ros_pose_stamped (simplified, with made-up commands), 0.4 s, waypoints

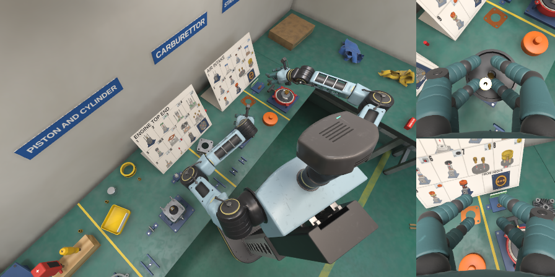R 602 -379 252, 74 7 -67, 9 -100 0, 32, tips 19 -24 131, 19 24 131, -19 24 131, -19 -24 131. L 463 -108 205, 53 -42 -74, -62 -78 -1, 11, tips 18 14 131, 19 -14 131, -19 -14 131, -19 14 131. Base. Camera 56 337 1144, 38 -22 -90, -49 -87 0
right_pose: {position: {x: 0.6020, y: -0.3793, z: 0.2521}, orientation: {x: -0.912, y: -0.040, z: -0.407, w: 0.020}}
right_gripper: {position: 0.0317}
right_thumb: {thumb_x: 0.0185, thumb_y: -0.0241, thumb_z: 0.1308}
right_index: {index_x: 0.0186, index_y: 0.0238, index_z: 0.1313}
right_middle: {middle_x: -0.0186, middle_y: 0.0236, middle_z: 0.1310}
right_ring: {ring_x: -0.0186, ring_y: -0.0240, ring_z: 0.1309}
left_pose: {position: {x: 0.4630, y: -0.1079, z: 0.2052}, orientation: {x: 0.880, y: -0.308, z: 0.342, w: 0.116}}
left_gripper: {position: 0.0111}
left_thumb: {thumb_x: 0.0185, thumb_y: 0.0137, thumb_z: 0.1311}
left_index: {index_x: 0.0186, index_y: -0.0137, index_z: 0.1311}
left_middle: {middle_x: -0.0186, middle_y: -0.0138, middle_z: 0.1312}
left_ring: {ring_x: -0.0186, ring_y: 0.0137, ring_z: 0.1312}
base: {forward: 0.0000, left: 0.0000, turn_left: 0.000}

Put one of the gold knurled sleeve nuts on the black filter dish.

right_pose: {position: {x: 0.6017, y: -0.3792, z: 0.2523}, orientation: {x: -0.912, y: -0.040, z: -0.407, w: 0.020}}
right_gripper: {position: 0.0322}
right_thumb: {thumb_x: 0.0185, thumb_y: -0.0245, thumb_z: 0.1309}
right_index: {index_x: 0.0186, index_y: 0.0245, index_z: 0.1310}
right_middle: {middle_x: -0.0186, middle_y: 0.0239, middle_z: 0.1311}
right_ring: {ring_x: -0.0186, ring_y: -0.0243, ring_z: 0.1310}
left_pose: {position: {x: 0.4629, y: -0.1081, z: 0.1949}, orientation: {x: 0.880, y: -0.308, z: 0.342, w: 0.116}}
left_gripper: {position: 0.0115}
left_thumb: {thumb_x: 0.0185, thumb_y: 0.0138, thumb_z: 0.1310}
left_index: {index_x: 0.0186, index_y: -0.0139, index_z: 0.1312}
left_middle: {middle_x: -0.0186, middle_y: -0.0028, middle_z: 0.1271}
left_ring: {ring_x: -0.0186, ring_y: 0.0028, ring_z: 0.1272}
